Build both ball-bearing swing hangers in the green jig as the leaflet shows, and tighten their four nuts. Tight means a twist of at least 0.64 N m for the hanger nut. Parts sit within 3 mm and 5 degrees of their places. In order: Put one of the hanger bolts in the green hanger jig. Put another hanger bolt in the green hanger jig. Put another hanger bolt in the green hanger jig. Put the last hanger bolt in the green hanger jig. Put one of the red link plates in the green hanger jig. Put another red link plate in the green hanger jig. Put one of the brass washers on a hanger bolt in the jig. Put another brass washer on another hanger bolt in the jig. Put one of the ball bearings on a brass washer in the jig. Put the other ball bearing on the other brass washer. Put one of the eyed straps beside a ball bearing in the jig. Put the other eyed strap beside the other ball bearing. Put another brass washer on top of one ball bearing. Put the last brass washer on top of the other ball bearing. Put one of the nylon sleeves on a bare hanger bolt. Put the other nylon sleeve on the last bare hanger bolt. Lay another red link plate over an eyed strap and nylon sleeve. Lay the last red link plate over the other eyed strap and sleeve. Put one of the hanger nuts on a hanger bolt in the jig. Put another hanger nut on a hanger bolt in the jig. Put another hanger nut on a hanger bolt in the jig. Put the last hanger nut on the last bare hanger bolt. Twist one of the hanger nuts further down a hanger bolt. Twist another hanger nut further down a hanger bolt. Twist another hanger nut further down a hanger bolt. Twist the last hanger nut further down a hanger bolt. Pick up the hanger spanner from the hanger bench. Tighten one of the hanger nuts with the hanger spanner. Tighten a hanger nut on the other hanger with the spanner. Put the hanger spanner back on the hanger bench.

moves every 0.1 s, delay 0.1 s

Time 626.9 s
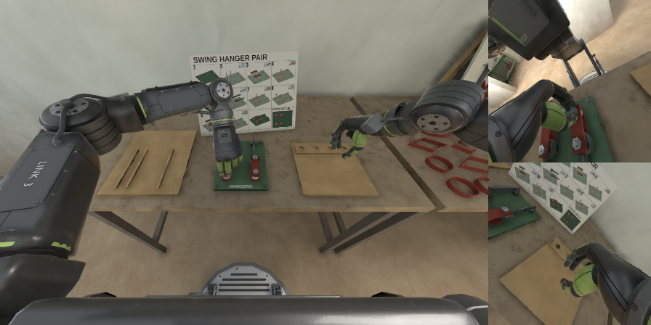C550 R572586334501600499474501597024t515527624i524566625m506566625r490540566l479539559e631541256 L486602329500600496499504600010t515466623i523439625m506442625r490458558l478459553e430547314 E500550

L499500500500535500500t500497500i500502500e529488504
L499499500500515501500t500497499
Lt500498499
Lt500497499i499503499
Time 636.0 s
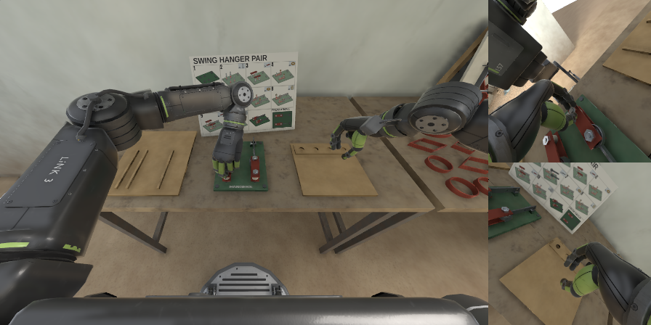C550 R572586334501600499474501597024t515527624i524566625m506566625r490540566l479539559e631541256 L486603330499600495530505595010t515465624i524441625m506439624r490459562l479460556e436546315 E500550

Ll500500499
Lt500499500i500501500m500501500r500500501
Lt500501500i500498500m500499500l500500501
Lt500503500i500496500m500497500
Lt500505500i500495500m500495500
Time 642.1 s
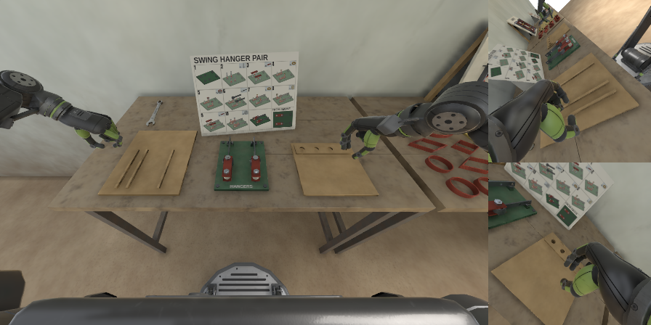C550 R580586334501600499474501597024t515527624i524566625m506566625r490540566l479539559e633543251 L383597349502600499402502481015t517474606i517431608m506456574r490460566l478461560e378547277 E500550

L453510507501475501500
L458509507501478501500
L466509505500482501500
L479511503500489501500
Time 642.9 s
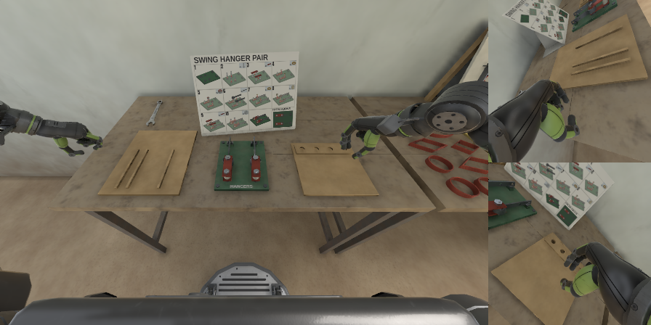C550 R580586334501600499474501597024t515527624i524566625m506566625r490540566l479539559e633543251 L364606352501600501414501449015t517474606i517431608m506456574r490460566l478461560e380551280 E500550

hold
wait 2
R502499499 L502498499
hold
hold
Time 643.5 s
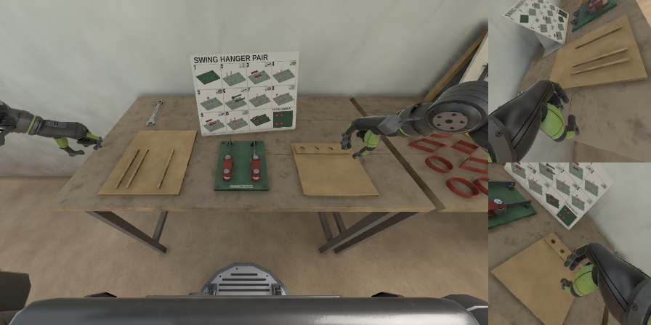C550 R580586334501600499474501597024t515527624i524566625m506566625r490540566l479539559e633544251 L365605352501600501414501449015t517474606i517431608m506456574r490460566l478461560e379551279 E500550

L501498499
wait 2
B501503496
B506511485
R500499499 B512523469
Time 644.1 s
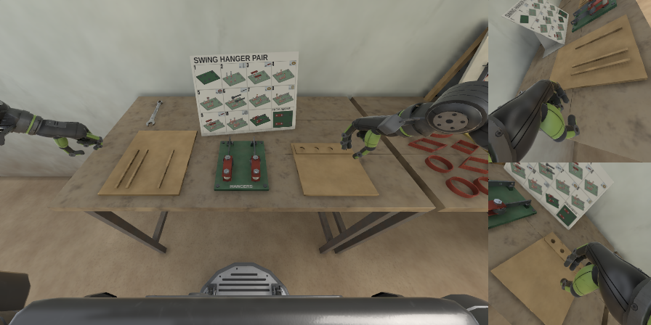C550 R580586334500600499474501597024t515527624i524566625m506566625r490540566l479539559e632544252 L364605352500600501414501449015t517474606i517431608m506456574r490460566l478461560e378551280 E500550

B518534454
B523543443
B526548435
B528550431
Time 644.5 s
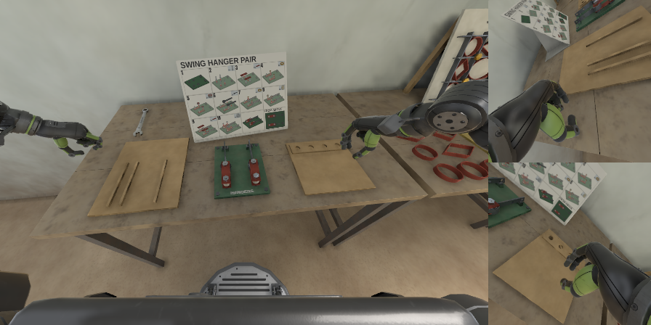C550 R580585334501600499474501597024t515527624i524566625m506566625r490540566l479539559e633544252 L365605352501600501414501449015t517474606i517431608m506456574r490460566l478461560e379551280 E500550

B528550431
B526547436
B522540445
B517531457
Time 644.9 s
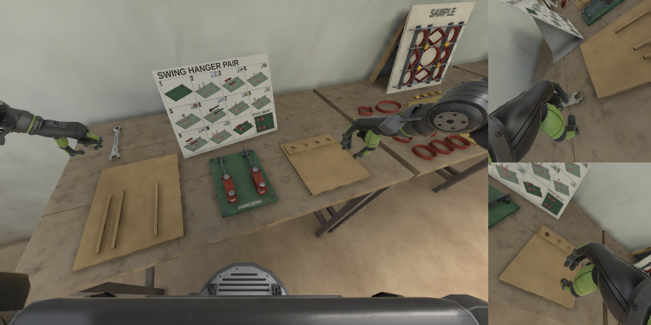C550 R580585334501600499474501597024t515527624i524566625m506566625r490540566l479539559e633544249 L365606352501600501414501449015t517474606i517431608m506456574r490460566l478461560e379551282 E500550

B511520472
B504509488
hold
L502497497500500500500
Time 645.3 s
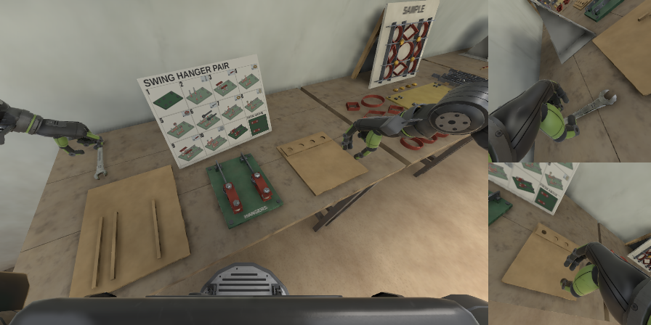C550 R581586334501600499474501597024t515527624i524566625m506566625r490540566l479539559e635544249 L366605352501600501414501449015t517474606i517431608m506456574r490460566l478461560e380550277 E500550

hold
hold
hold
L500499499
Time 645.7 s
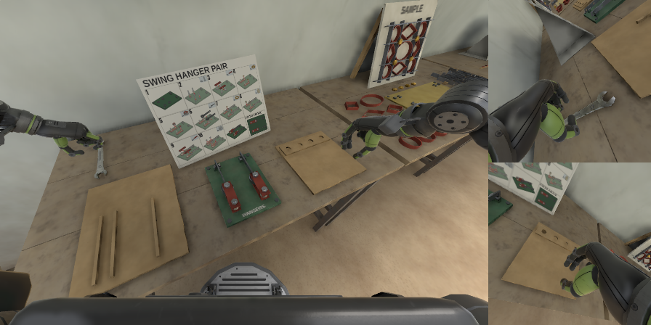C550 R580586334501600499474501597024t515527624i524566625m506566625r490540566l479539559e633544251 L365605352501600500414501449015t517474606i517431608m506456574r490460566l478461560e380551280 E500550

hold
hold
hold
L501512500500501500500
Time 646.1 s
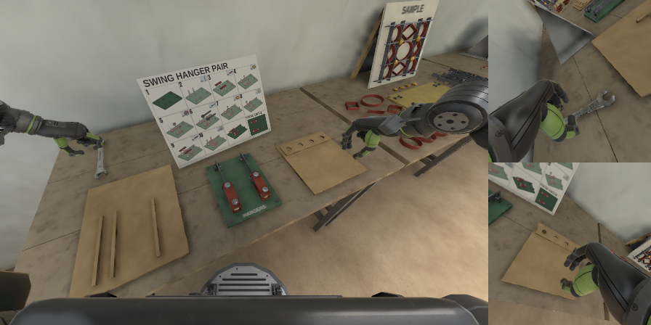C550 R580586334501600499474501597024t515527624i524566625m506566625r490540566l479539559e633544251 L365605352501600500414501449015t517474606i517431608m506456574r490460566l478461560e380551280 E500550

L501525501500502500500
L501528502
L501524501501501500500
L501518500
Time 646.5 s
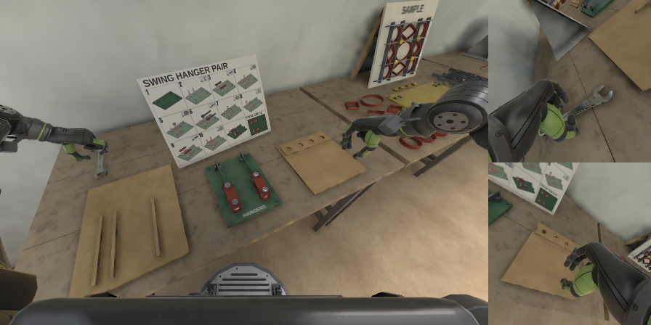C550 R580586334501600499474501597024t515527624i524566625m506566625r490540566l479539559e633544251 L365615353501600500413501451015t517474606i517431608m506456574r490460566l478461560e383557284 E500550

L500511499
L500504499
L500501499
hold
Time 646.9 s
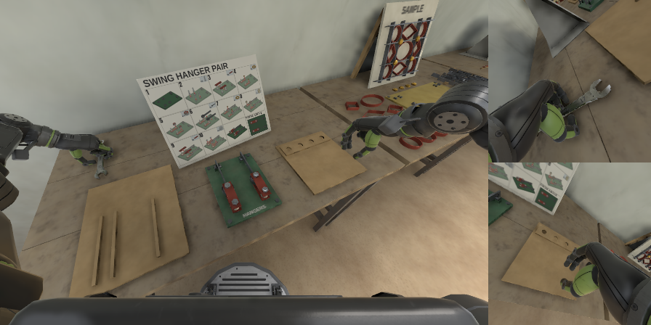C550 R580586334501600499474501597024t515527624i524566625m506566625r490540566l479539559e633544251 L365619353502600501413502451015t517474606i517431608m506456574r490460566l478461560e384559285 E500550

Li499500500
hold
L500500499t500501501
Lt500496501i500505501
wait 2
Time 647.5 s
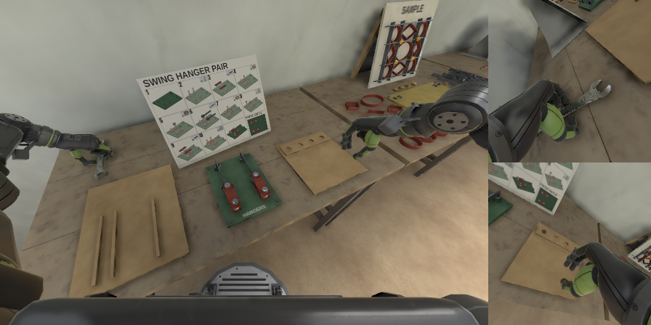C550 R580586334501600499474501597024t515527624i524566625m506566625r490540566l479539559e633544251 L365619353501600501413502451011t517472607i517435608m506456574r490460566l478461560e384559285 E500550

Lt501497500i501505500
Li501505500
Li501505500
Lt500497500i500501500
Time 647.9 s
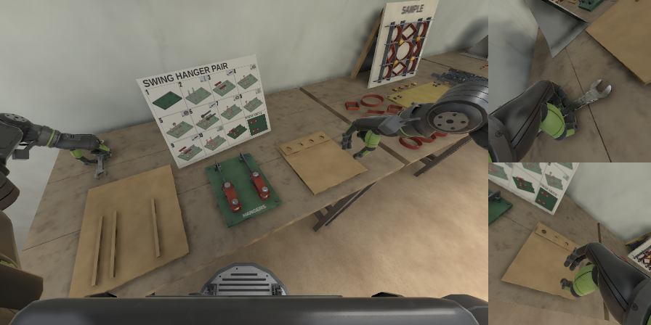C550 R580586334501600499474501597024t515527624i524566625m506566625r490540566l479539559e633544251 L365619353501600501413502451006t518469607i518439608m506456574r490460566l478461560e384559285 E500550

Lt500500499i500501499
Lt500497498i500504498m500500498r500499498l501500498
Lt500495498i501507497m500500497r500500497
Lt500495498l501500497
Lt500494498i501507497m500500497r500500497
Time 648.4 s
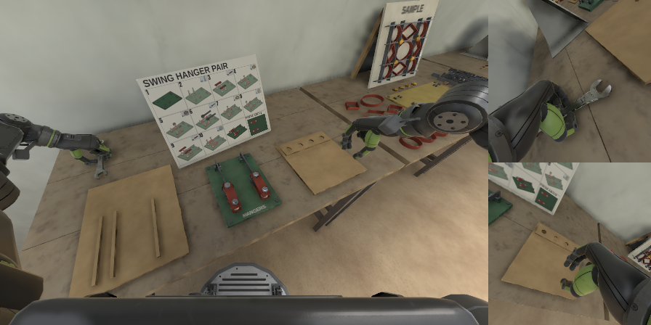C550 R580586334501600499474501597024t515527624i524566625m506566625r490540566l479539559e633544251 L365619353501600501413502451004t518468606i518440607m506456571r490460563l479461557e384559285 E500550

L500499498m500500497r500500497l501500497
L500496499i501507497m500500497
L500493499t501495498m500500497r500500497l501500498
L500488499t501496498i501507497m500500497l500500498
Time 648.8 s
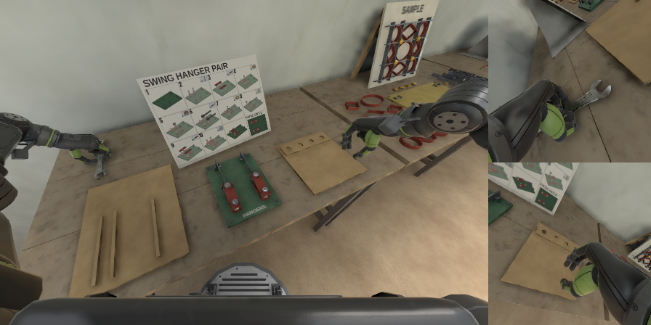C550 R580586334501600499474501597024t515527624i524566625m506566625r490540566l479539559e633544251 L365618353501600501413501451004t518468606i518441607m506456568r490460560l479461555e384558284 E500550

L500483499t501498499i501504499m500500497r500499498
L501477499
L501472499t500496497i501504499l500499499
L501470499t500494497i501506498r500499499
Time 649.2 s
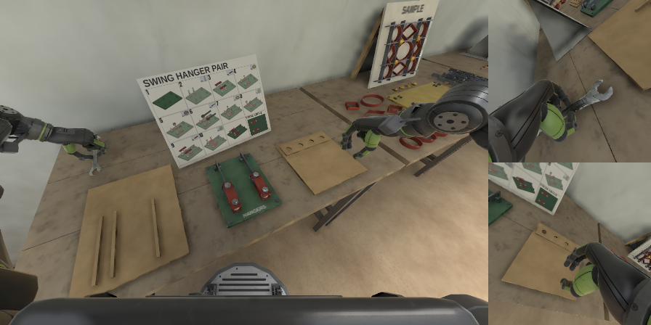C550 R580586334501600499474501597024t515527624i524566625m506566625r490540566l479539559e633544251 L365610353501600501413502451004t518468607i519441608m506456565r490459559l479460553e382554282 E500550

L501470499t500493496i501507497m500499499
L501472499
L500476499t500492495i501507497m500499498r499499498l500499499
L501486499
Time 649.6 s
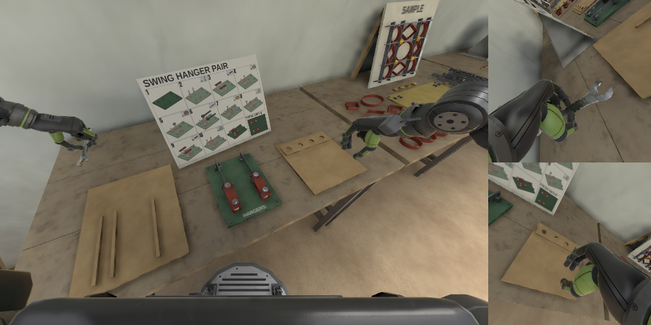C550 R580586334501600499474501597024t515527624i524566625m506566625r490540566l479539559e633544251 L365598353501600501413502451004t518468607i519442608m506455564r490458558l479459553e381549281 E500550

hold
hold
L500498499
hold
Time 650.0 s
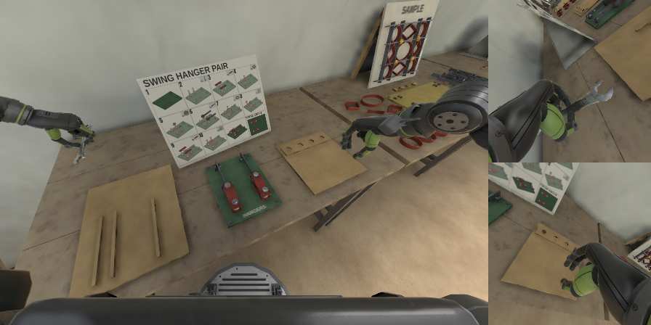C550 R580586334501600499474501597024t515527624i524566625m506566625r490540566l479539559e633544251 L365598353501600501413502451004t518468608i519442608m506455563r490458557l478459552e381549281 E500550

hold
B500499501
B496494508
B490484520
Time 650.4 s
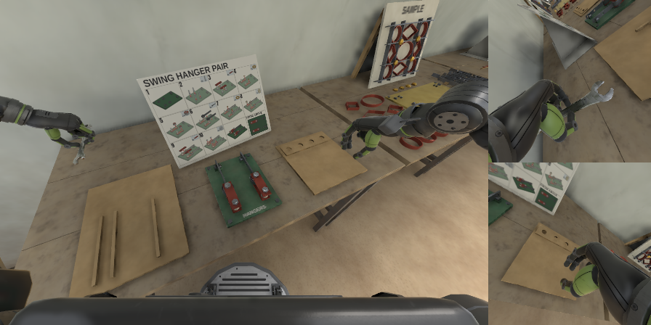C550 R580586334501600499474502597024t515527624i524566625m506566625r490540566l479539559e634544250 L365598353502600501413502451004t518468608i519442608m506455563r490458557l478459552e382549281 E500550

L503496496500500501500 B483472534
L504494495 B478462547
B473454557
B471448563
